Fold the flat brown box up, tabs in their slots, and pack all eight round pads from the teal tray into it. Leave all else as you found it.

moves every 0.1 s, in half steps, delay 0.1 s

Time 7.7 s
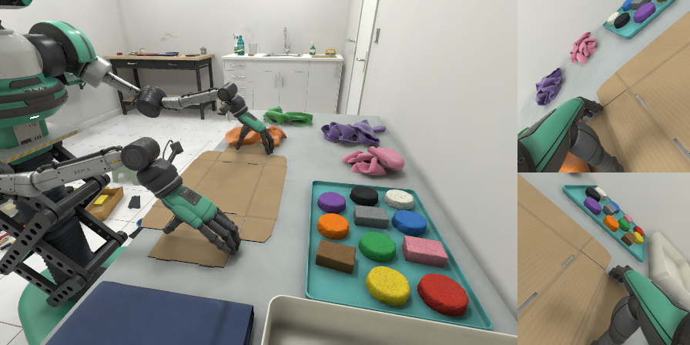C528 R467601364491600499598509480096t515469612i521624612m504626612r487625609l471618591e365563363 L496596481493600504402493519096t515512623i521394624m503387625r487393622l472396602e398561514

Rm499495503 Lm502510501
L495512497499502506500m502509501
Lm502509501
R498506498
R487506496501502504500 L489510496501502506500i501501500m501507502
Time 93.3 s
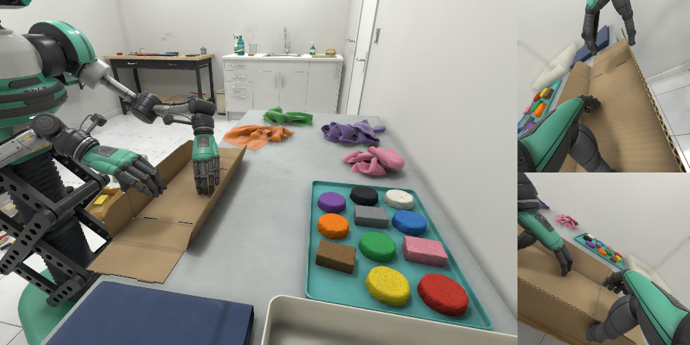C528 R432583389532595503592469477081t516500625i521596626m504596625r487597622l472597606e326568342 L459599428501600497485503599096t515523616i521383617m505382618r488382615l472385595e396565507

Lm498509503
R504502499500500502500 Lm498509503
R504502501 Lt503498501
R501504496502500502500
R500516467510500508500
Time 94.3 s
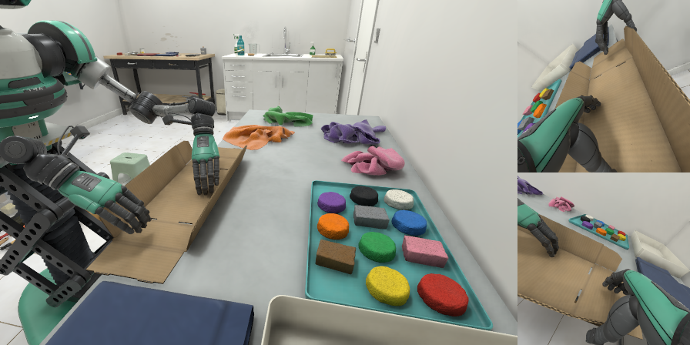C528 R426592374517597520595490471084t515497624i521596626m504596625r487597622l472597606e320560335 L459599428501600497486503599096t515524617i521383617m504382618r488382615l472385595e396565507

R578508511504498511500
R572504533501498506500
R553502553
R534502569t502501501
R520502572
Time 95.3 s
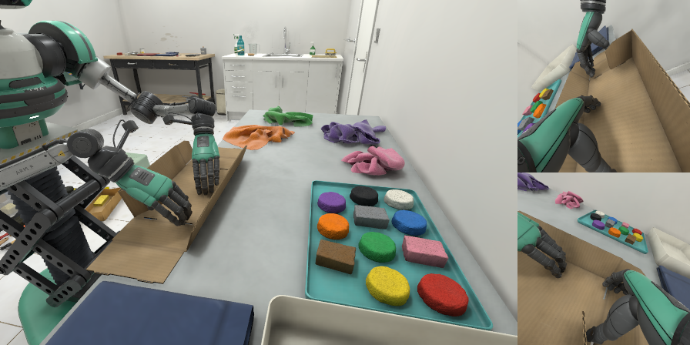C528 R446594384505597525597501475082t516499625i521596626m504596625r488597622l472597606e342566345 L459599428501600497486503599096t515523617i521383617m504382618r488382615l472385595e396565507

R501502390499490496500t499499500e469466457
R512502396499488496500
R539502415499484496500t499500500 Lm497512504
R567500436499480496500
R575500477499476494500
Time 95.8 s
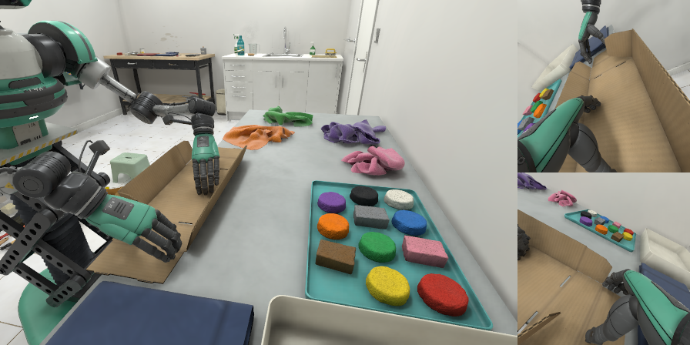C528 R448594355506596526599498486084t516497625i521596626m504596625r487597622l472597606e338559337 L459599428501600497486503599096t515523617i521383617m504382618r488382615l472385595e396565507

R564500514497476493500
R526502542497478493500
R488502551497482494500
R452504544500490498500
R434502535500496500500
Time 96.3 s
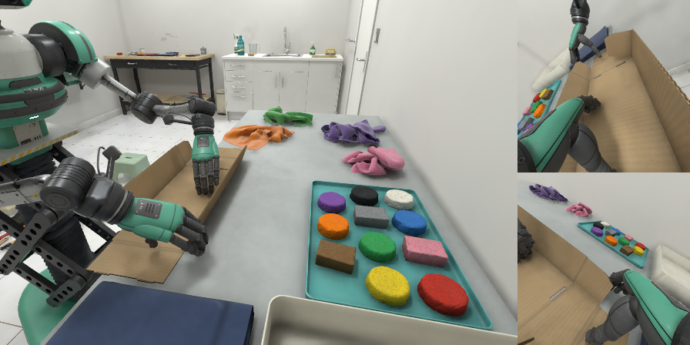C528 R458594357506597526600493505083t515497625i521596626m504596625r487597622l472597606e348559342 L459599428501600497486503599096t515523617i521383617m504382618r488382615l472385595e396565507

R434504539500506502500
R446506549501514506500
R469506559503524507500 Lm498512504
R491504561504528509500
R504502544502520508500i501499500
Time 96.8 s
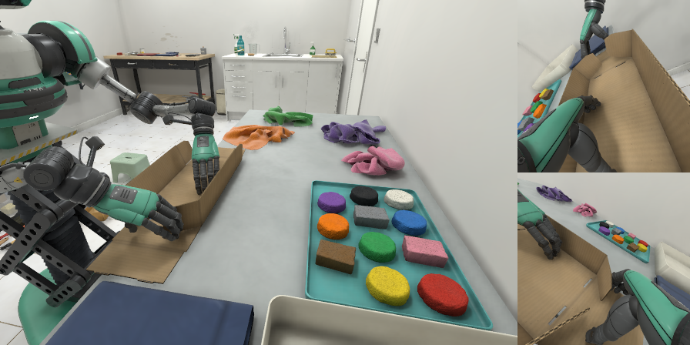C528 R443594370507597525600494497084t515497625i520597625m504596625r487597622l472597606e335561338 L459599428501600497486503599096t515523617i521383617m504382618r488382615l472385595e396565507

hold
Lm498513504
Lt504497501
R504502499500500500500
Lt504497502
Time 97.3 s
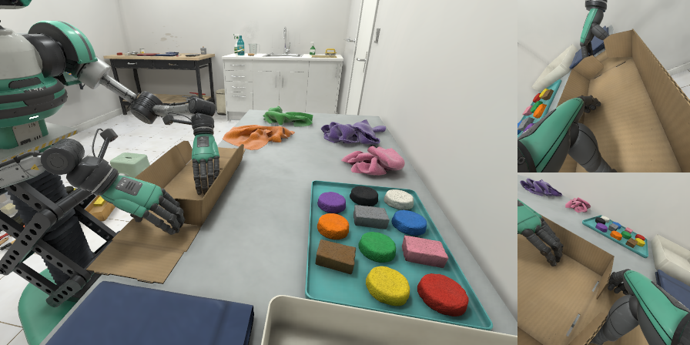C528 R443594375506597525599497488084t515497625i521597625m504596625r487597622l472597606e337563340 L459599428501600497486503599096t515523617i521383617m504382618r488382615l472385595e396565507

R507500513500506502500
R514500538501518506500
R519502557502524508500t500499500m500501500r500501500l500501500
R520502563501520506500i501501501
R518502560501512504500 Lt503496502
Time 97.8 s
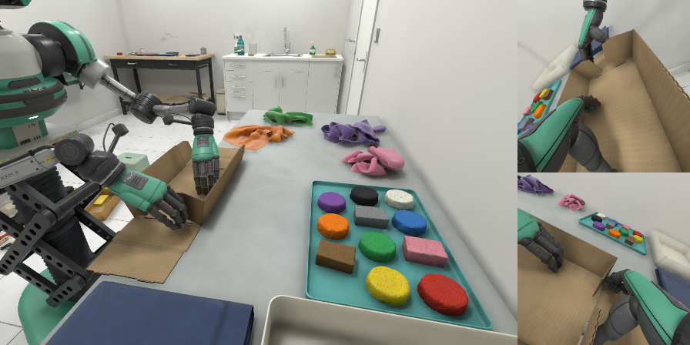C528 R444594380506597526598499480083t515498625i521596625m504596625r487597622l472597606e341566345 L459599428502600497486503599096t515524617i521383617m504383619r488382615l472385595e396565507

R514502552 Lm498512505
R512502539i501500500 Lt503495502
R508502521
Rt502499500i500501499
R502502502
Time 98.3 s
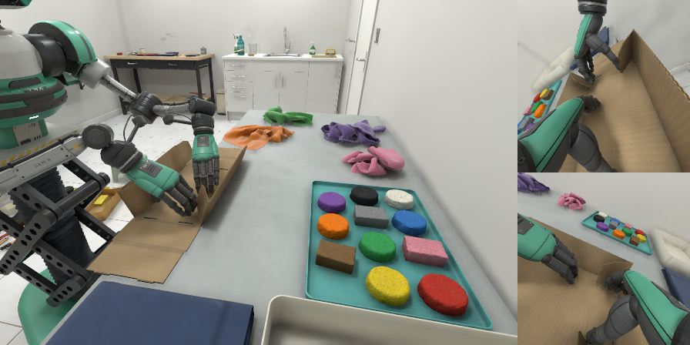C528 R448594393506597525596501473084t514497625i522596626m504597625r487598622l473596606e347569351 L459599428502600497486503599096t515524617i521383617m504382619r488382615l472385595e396565507

R502502502 Lm497512504
Rt501499499 Lm497512503
R505504503
hold
Lt503495502
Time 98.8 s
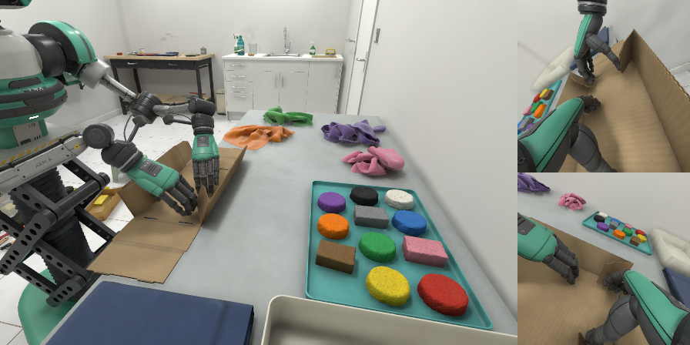C528 R448594393506597525596501473085t515497624i521597625m504597625r487598622l473596606e347569351 L459599428502600497486503599096t515524617i521383617m504382619r488382615l472385595e396565507

R502502502t500499500i500501500
hold
hold
R504502501
R505502503
R504500499t500496500i500503499m500503500r500503500l499504498 Lm498513503
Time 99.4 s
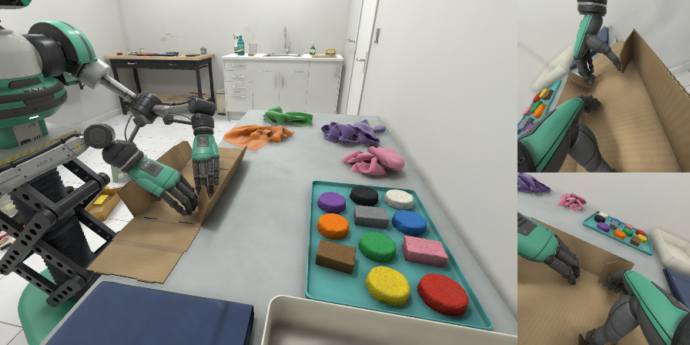C528 R448594394506597525596502473086t515496624i521597625m504597625r487598622l473596606e347569352 L459599428501600497486503599096t515523617i521383617m504382619r488382615l472385595e396565507

R500498492i500504499
R497492472
R491482445t501498500i500503500l500502499 Lt504495502
R487464425 Lm498513504
R484450420
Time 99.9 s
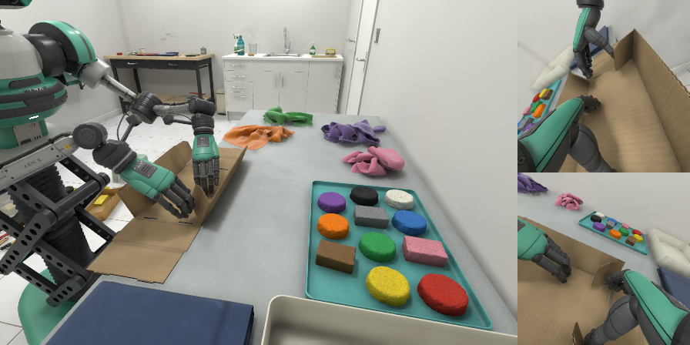C528 R446591386506597525596501473093t515492624i521602625m504600625r487600622l472598606e345568349 L459599428501600498486503599096t515523617i521383617m504382618r488382615l472385595e396565507

R482434426t500501500i500498500e479462453
R482418440t499502500
R486426460
R495460483
hold
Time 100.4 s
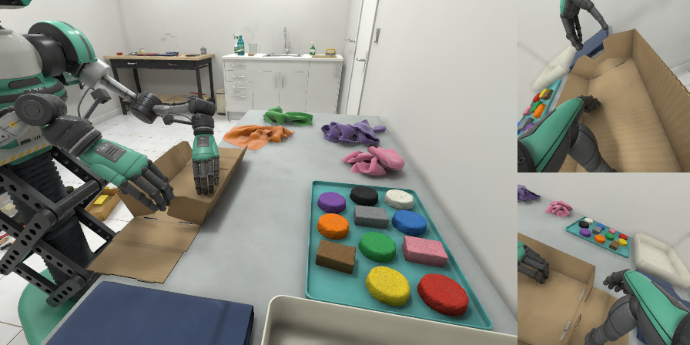C528 R442575371506597525596501473091t515494624i521600625m504600625r487600622l473598605e341559338 L459599428501600498486503599096t515523617i521383617m504382618r488382615l472385595e396565507

hold
R504502499500500500500 Lm498514505
R495504497498494498500t500506500i500493500m500495500r500495500l500495502 L501510506t502499501i500497498m498510503r500497498l500497498
R480508492495480497500m500490500r500490500 L505484505503492504500t502500501m498509502
R467512488493468497500t500506500i500493500m500495500r500495500l500495502 L513464502501484504500t502501501
R460510485491464496500t500506500i500495500m500495500r500495500 L523454493496474503500t498502499m500500499
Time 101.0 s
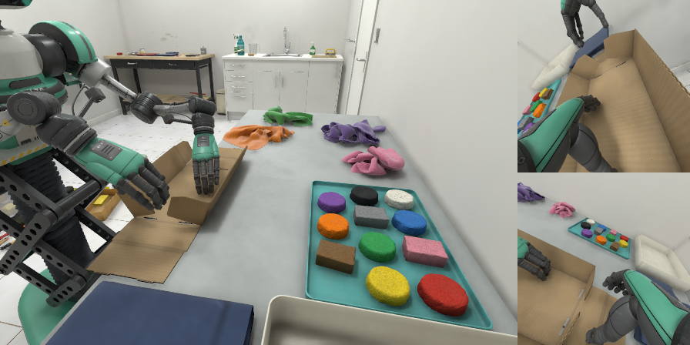C528 R440574370505597524598500479081t515498624i521594625m504595625r487595622l473592608e338558337 L459598428500600498485502599096t517523617i521381616m503388620r488380614l472385594e396564508

R457508486491464496500t500507501i500495501m500499500r500497500 L528458488494466501500t496503498m501491497
R457510486493464495500t500502500i500498500r500499500 L530462488492464500500m502490497
R459512488493464497500t500501500m500498500r500499500 L532464488490464500500
R461514487491464498500i500501500 L532468488490464500500t501501499m501497499
R460512485491466496500m500499500 L532468486490464500500
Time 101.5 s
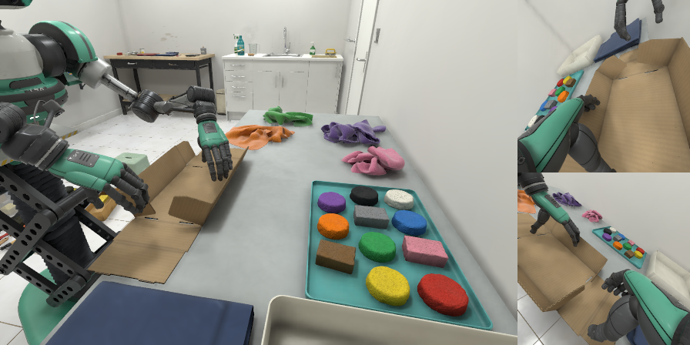C528 R429577366502598518599496512070t515504625i521589625m504591625r487591622l473590609e326553330 L466587426500600492458508590096t513526616i521380615m504381617r488379613l472384594e398563506

R459512486493466495500 L532468486492464500500
R459510486493464497500 L530468488492464500500
R459510488491464498500 L528474488492464500500
R461510487491464496500 L527492491492468500500
R459512488491464496500 L522524496496474499500
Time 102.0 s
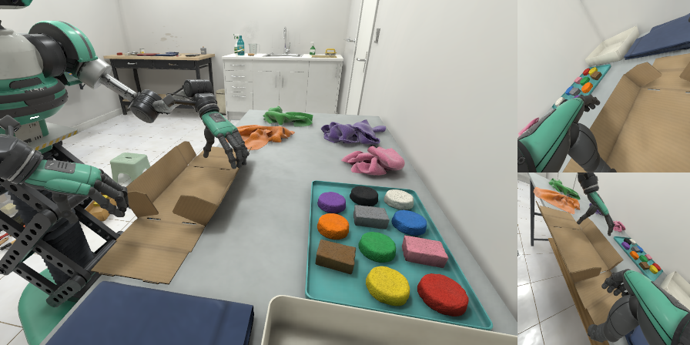C528 R418579362501599511590494543070t515505624i521590625m504589625r488590622l473590609e316547327 L475579422504599484431514571096t515526615i521380615m504380617r488379613l472384593e399562502

R459512486491464496500 L514556499500480498500
R459512486493464495500 L506580501502484500500e482522501
R459512486493464497500 L501584504e482520503
R459512486491464498500 L498572502500500500500
R461512487489466496500 L495546497498512498500
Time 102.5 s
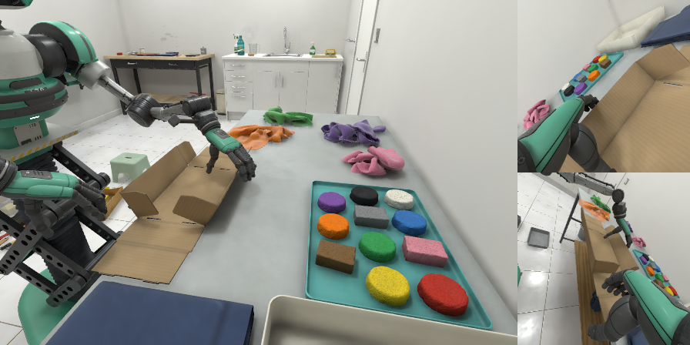C528 R409582359503600505574494567070t515505624i521590625m504589625r488590622l473590609e309542325 L478591421507598483420515558096t515526615i521380615m504380617r488379613l472384593e395566501

R463516487489468494500 L486528492496524501500
R473522485488470490500t500504500i500496500m500496500r500496500l499498500 L480524492494532503500i501502501
R483528485487472486500t500507500m500498500 L482524489492536502500t498498500
R491534483484476483500t500501500i500499500r500499500l499500500 L482522489492538500500t496498500i502503502
R497538484482478479500t500504500i500498500m500498500r500499500l500502499 L481520487492540500500t493497501i502504503
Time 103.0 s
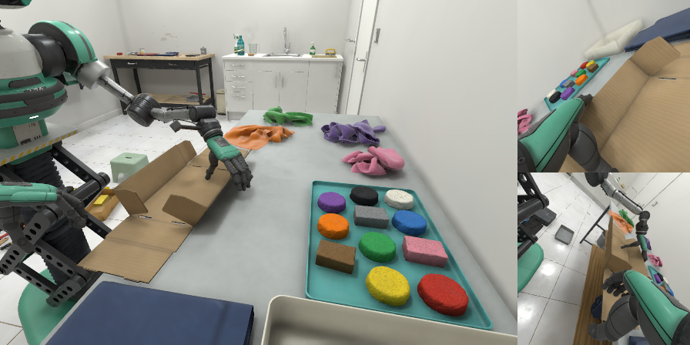C528 R399587355512599496548498588064t515508624i521587625m504587625r488587622l473586610e303543327 L476597419501598479432517572096t520528614i520378614m504380617r488379613l472384593e396565501

R501540484481480477500t500499500i500499500r500499500l500500499 L479520488492540500500
R505542483481480475500 L481520487490540500500t491497501i502506504
R507544482481482475500l500499500 L484518491489534498500
R507544484481484475500l499505498 Lt490496502i501502501
R508546486483486475500 L498520500
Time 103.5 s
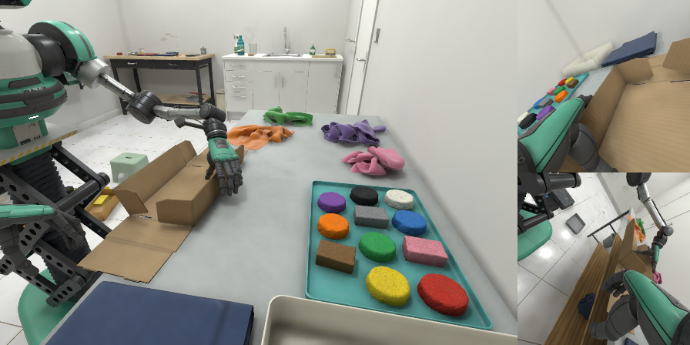C528 R400597350534593484531504595062t515509624i521586625m504585625r488586622l474581611e297550331 L471596416492596474457520588096t519528614i522383617m504380617r488379613l472384593e399562498

R512548489484490472500 Lt489495502i501499499
R517550491486496468500 Lt487495502i500499499
R521552494489500465500 Lt486494502i500498499
R524552495492502467500
R527558495491504475500l501503499 Lt485494502i500499499
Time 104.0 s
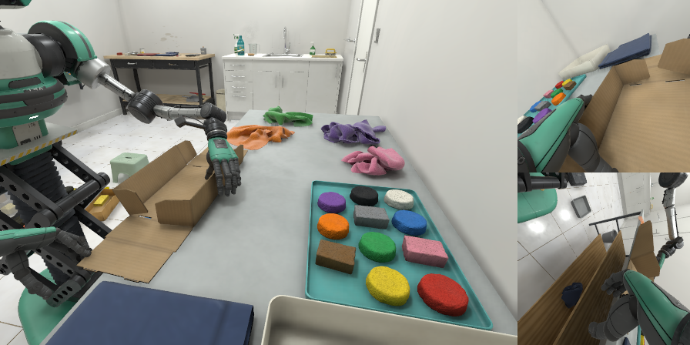C528 R403607347556579477526510596062t515508624i521586625m504585625r488586622l473584610e290558340 L470596416491596475458520589096t520528614i522382616m504380617r488379613l472384593e399561498

R537556493493506485500l505499500 L504522499493504497500i500499499
R549548489495504497500l506502499 Lt486495501
R546540487l511500499 Li500499500
R529534490l514503499
Rl516499499
